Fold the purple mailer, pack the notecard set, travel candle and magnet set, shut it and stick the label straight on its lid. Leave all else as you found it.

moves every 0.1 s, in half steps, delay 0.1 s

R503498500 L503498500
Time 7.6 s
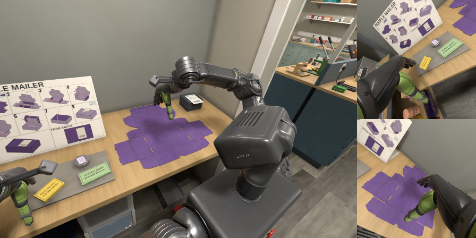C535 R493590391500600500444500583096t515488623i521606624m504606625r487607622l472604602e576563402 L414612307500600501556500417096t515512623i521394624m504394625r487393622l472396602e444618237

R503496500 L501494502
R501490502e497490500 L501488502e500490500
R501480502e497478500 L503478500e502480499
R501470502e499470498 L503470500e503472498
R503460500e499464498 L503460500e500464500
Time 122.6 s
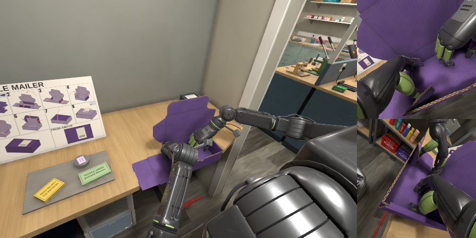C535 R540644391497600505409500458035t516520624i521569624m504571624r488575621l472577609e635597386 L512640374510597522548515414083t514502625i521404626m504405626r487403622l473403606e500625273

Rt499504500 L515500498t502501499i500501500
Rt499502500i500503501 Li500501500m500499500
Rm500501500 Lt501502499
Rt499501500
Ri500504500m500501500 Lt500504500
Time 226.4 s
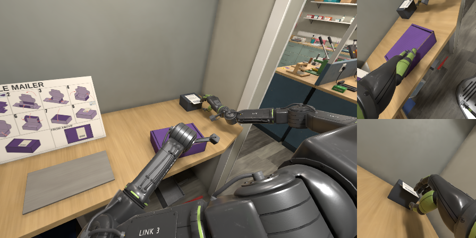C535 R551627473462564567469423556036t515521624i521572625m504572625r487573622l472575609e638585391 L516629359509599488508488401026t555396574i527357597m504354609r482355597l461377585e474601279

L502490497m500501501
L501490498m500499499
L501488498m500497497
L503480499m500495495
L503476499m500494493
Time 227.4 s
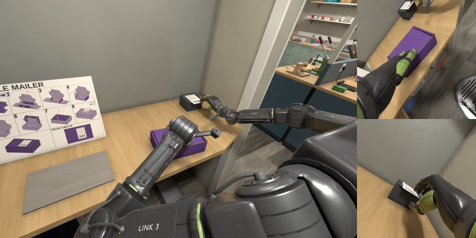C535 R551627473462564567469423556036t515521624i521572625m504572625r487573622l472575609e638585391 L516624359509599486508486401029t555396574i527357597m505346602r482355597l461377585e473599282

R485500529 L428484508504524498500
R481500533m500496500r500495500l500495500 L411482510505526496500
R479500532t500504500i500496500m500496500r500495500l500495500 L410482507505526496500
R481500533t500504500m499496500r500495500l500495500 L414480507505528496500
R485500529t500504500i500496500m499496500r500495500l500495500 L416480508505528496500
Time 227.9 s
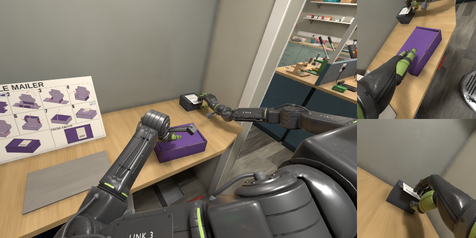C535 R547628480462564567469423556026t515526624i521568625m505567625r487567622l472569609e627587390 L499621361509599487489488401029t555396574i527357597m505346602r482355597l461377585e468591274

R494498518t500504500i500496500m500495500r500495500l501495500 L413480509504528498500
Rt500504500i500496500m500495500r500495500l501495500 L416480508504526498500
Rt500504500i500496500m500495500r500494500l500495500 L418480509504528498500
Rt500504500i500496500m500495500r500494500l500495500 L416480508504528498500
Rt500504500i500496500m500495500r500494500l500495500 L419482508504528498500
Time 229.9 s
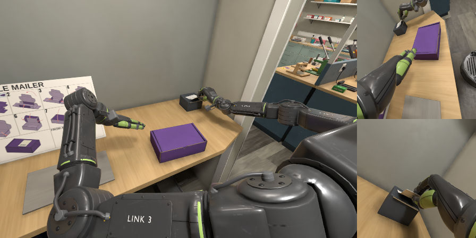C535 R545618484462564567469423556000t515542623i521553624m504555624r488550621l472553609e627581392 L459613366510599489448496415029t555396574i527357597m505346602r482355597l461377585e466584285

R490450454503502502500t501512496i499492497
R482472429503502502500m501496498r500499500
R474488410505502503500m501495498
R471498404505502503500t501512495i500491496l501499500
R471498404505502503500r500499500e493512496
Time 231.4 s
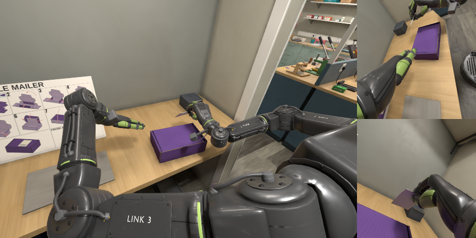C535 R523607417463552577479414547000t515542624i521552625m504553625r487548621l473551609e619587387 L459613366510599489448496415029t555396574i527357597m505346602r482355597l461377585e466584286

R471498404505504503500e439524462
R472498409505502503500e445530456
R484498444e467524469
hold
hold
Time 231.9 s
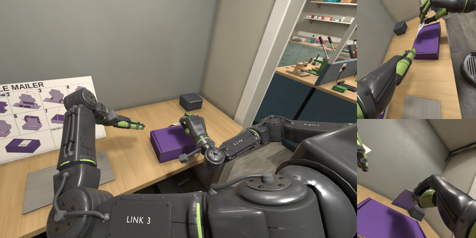C535 R515607394465547581481412543000t515542624i521552625m504553625r487547621l473551609e606594378 L459613366510599489448496415029t555396574i527357597m505346602r482355597l461377585e466584286

hold
hold
hold
R503508495t500506498i500496498m500497498 L523512516500504500500
R505518491t499500500i500499500m500499500e504522486 L543526537500510500500
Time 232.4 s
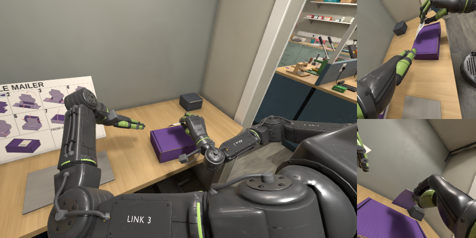C535 R515607395465547581482412543000t515542624i521552625m504553625r487547621l473551609e606595378 L459613366510599489448496415029t555396574i527357597m505346602r482355597l461377585e466584286

R507524492t500498500i500502500m500502500r500502500l500502500e506530482 L553532548500512500500
R508522495t500496500i500504500m500505500r500505500l500505500e505526484 L549528543502510501500
R507522492t500493500i500508500m500508500r500512500l500512500e505524484 L532518524
R506522490t500491500m500506500r500511500e506524482 L512504507500502500500
R504522489t500492500r500509501e506524482
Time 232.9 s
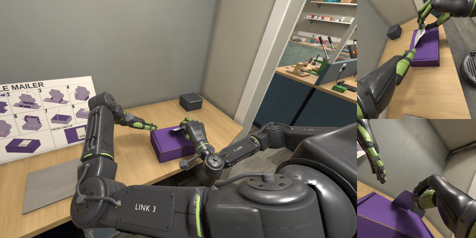C535 R516613393465547581482412543004t515538624i521557625m504558625r487553621l473556609e608601375 L470620376509599488441496419029t555396574i527357597m505346602r482355597l461377585e470588294

R505520491t500494500l500503500e505522484
R505512496t500496500
hold
Rt500499501m500500501
R504498498t500501501
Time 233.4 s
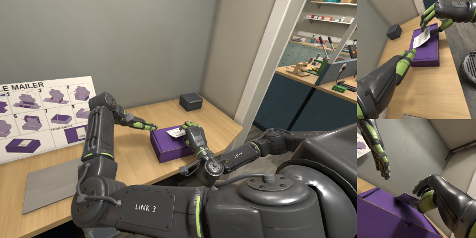C535 R516618391464547581482412543017t515529624i521561625m504561625r487562622l473564609e609605372 L470621376509599488441496419029t555396574i527357597m505346602r482355597l461377585e470588295

hold
Rt501502500
R502500501499502502500t501502500
R499504502499508502500t501502500e490512482
R500508500500510500500t500502500e489518475
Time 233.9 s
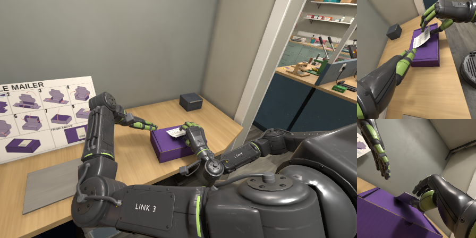C535 R516618392465547581482412543016t515530625i521561625m504561626r487562622l473564609e609605371 L470621376509599488441496419029t555396574i527357597m505346602r482355597l461377585e470588295

R501512498t500502500e496518479
R503514499e500516484
R503516499e502516485
R503512499e501512487
Rt499500499
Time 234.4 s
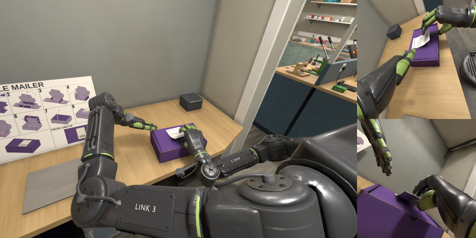C535 R516622392469547582484412544013t516533625i521561625m504561626r487562622l473564609e608610366 L470621376509599488441496419029t555396574i527357597m505346602r482355597l461377585e470588295

hold
hold
hold
hold
hold
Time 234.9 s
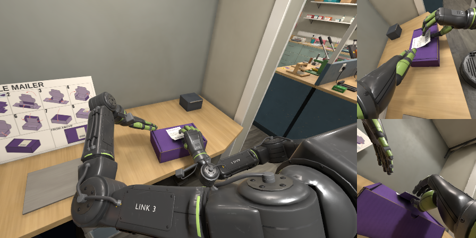C535 R516623392468547582484412544013t515533624i521561625m504561626r487562622l473564609e608611365 L470621376509599488441496419029t555396574i527357597m505346602r482355597l461377585e470588295

R504496500t500499501
hold
hold
hold
R499498497500504500500 L518502508500504500500
R497498493500506500500e486510480 L534508520500510500500
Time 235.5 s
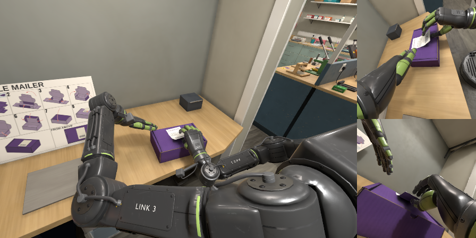C535 R516622392469547582484412544014t515532625i521561625m504561626r487562622l473564609e609611366 L470621376509599488441496419029t555396574i527357597m505346602r482355597l461377585e470588295

R497498493500508500500e486514473 L540512526500512500500
R499498495500508500500e486512476 L537510524502510501500
Rt500501500 L522504513502506501500
hold
hold
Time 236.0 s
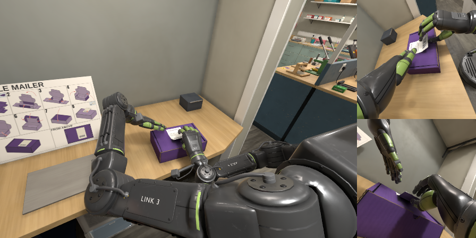C535 R515623391473547584486412545014t515532625i521561625m504561626r487562622l473564609e606613361 L478624381508599487434496425029t555396574i527357597m505346602r482355597l461377585e473590301

Rt500500499
L511500502
L542516516
L571532528
L562540525
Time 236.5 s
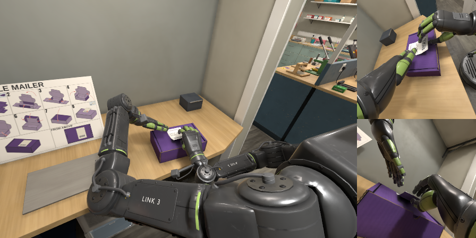C535 R515622391473547584486412545013t515533624i521561625m504561626r487562622l473564609e606613361 L483626384508599487434496425029t555396574i527357597m505346602r482355597l461377585e474592301

L531542511
Rt500500501 L510536503500500500500
L501528498m499503503
L502524497m498504504
R502498501 Lm497504504
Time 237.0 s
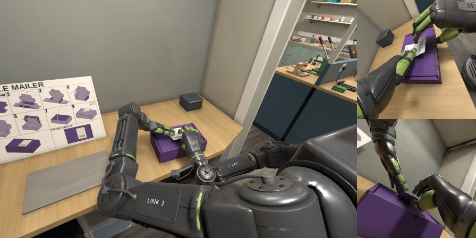C535 R515622390473547584486412545014t515532625i521561625m504561626r487562622l473564609e606613361 L489634386510599490434499425031t555396574i527357597m507343598r484353594l461377585e477596303

Lm496505505r498503504
Lm496504505r498504504
Lm496503504r498504505
L505512496m495504505r498505506
Rt500500499 Lm495505506r498504505
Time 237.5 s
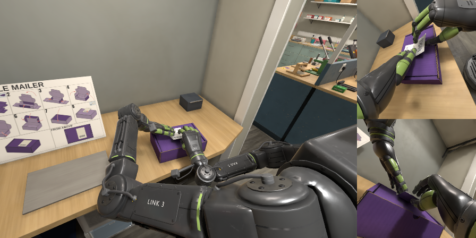C535 R515622391473547584486412545014t515532625i521561625m504561626r487562622l473564609e606613361 L489634387510599492434500425031t555396574i527357597m506343597r483353594l461377585e477597303

L505510496m495506507r498506507
L504500498r498506507
L504490498m496506507r498506507
L502484497m496506507r499506506
L500482496m497507507
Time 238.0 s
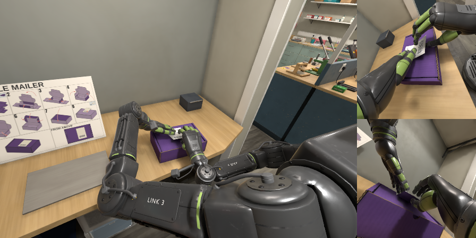C535 R515622391473547584486412545013t516533624i521561625m504561626r487562622l473564609e606613361 L489633387510599490434499425029t555396574i527357597m503346601r481356599l461377585e477597303

R507498500502496501500 L500486496r500503503
R509498501502492501500 Lm500504504
Rt499500501 Lm501503503r501497497
R506498501 Lm502502503r501496496
Lm502501502r501496496
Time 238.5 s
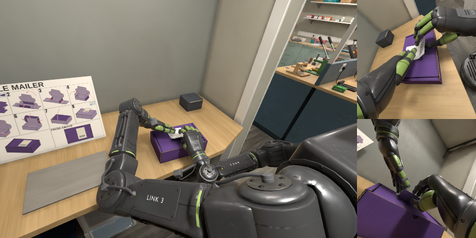C535 R516622391470547583485412544013t516532624i521561625m504561626r487562622l473564609e608613362 L489631386508599488434496425027t555396574i527357597m502351606r481358601l461377585e477595304

Rt498499500 Lm502500500
Lm502500500
Rt498499500 L504506498m502499500
Rt498500500 L504516498m501498498
L503524499m501499499
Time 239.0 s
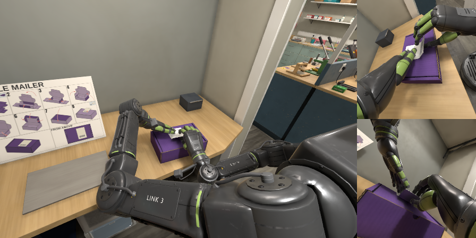C535 R516622391470547583485412544014t515532625i521561625m504561626r487562622l473564609e608613362 L489631386509599488434496425029t555396574i527357597m504348604r482355598l461377585e477595304

L503528499m500500499
R504498493 L504524498r500501500
R509500485 L505520499m498503504r499501501
R513500478t499501499 Lm497503504r499503504
R514498476t500501499 Lm496504506r498504505
